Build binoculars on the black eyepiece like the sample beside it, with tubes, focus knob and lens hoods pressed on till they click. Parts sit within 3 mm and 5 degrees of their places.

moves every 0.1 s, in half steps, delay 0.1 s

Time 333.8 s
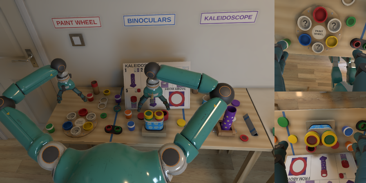C541 R508686430500600501400500507126t500425646i512574647m488574647e577642401 L396692459500600500600500492126t500575645i512426647m488426647e346646404

hold
B505499504
B517498515
B532496528
B545495539
B552495545
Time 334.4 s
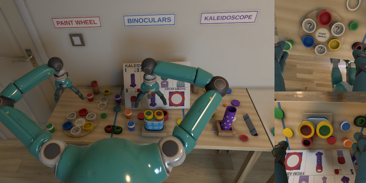C541 R504686442500600501400500501126t500425646i512574647m488574647e575642413 L390691463500600501600500498126t500575645i512426647m488426647e344646406

B552495545
B545495539
B533496530
B517498516
hold
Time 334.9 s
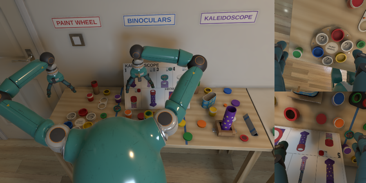C541 R492686471500600500401500487126t500425646i512574647m488574647e564642455 L375692476500600500599500512126t500575645i512426647m488426647e337646413

hold
hold
hold
hold
hold
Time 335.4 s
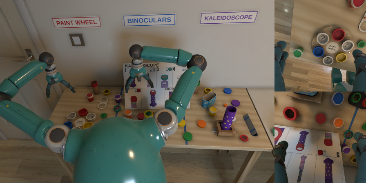C541 R491686471499600501401500486126t500425646i512574647m488574647e563642456 L375692476500600500599500513126t500575645i512426647m488426647e337646412

hold
hold
hold
R518500491 L510504517500484500500t500492500i500509500m500509500
R534500482 L521510533500468500500t500488500i500512500m500512500
R539500481498500499500 L529512543500458500500t500489500i500511500m500511500
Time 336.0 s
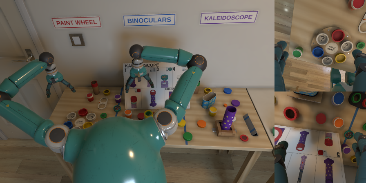C541 R491686471500600501401500486126t500425646i512574647m488574647e565642455 L375692476500600500599500515126t500575646i512426647m488426647e337646414

R533500483 L531512547500448500500t500491500i500511500m500511500
R518500491 L531514547500446500500t500493500i500511500m500511500
L529514546500446500500t500494500i500511500m500511500
L528514548502446501500t500494500i500511500m500511500e535492541
L530512549502446501500t500494500i500511500m500511500
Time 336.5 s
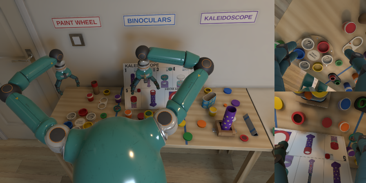C541 R499686467500600500401500486126t500425646i512574647m488574647e571643451 L384695490500600500580500561093t500558646i512447647m488447647e345645426

L531510547500446500500t500493500i500511500m500511500
L531514547500446500500t500492500i500511500m500511500
L529514546502446501500t500491500i500505500m500505500
L529512546502446501500t500491500i500505500m500505500
L529512546500446500500t500491500i500504500m500504500
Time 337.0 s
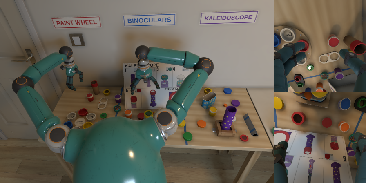C541 R499686467500600500401500486126t500425646i512574647m488574647e571643451 L391699502500600500543500590069t500548646i512462647m488462647e356645438

L531514547500446500500t500491500
L531514547502446501500t500493499i500507499m500507499e551502535
L531512547502446501500t500498500i500501500m500501500
L529510546502446501500t500498500
L529516546500446500500t500499500i500498500m500498500
